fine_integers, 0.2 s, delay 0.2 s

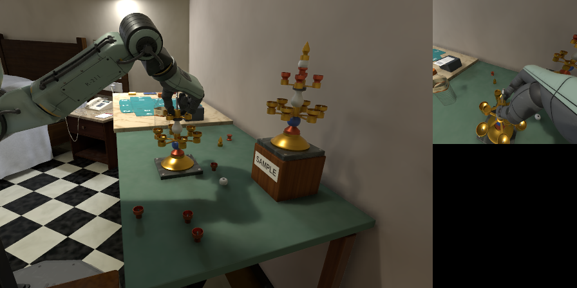R 444 208 188, -20 46 -86, 92 40 -1, 5, tips 20 38 148, 22 71 150, 8 54 76, -13 51 68. Base. Camera 493 -496 366, 9 93 -37, 100 -8 5
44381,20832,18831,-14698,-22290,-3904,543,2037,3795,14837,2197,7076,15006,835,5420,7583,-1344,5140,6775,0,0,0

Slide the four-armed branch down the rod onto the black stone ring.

44486,20839,18824,-14186,-22569,-3765,0,2097,4084,14740,2249,6767,14903,831,5372,7604,-1339,5056,6823,-1,0,-1
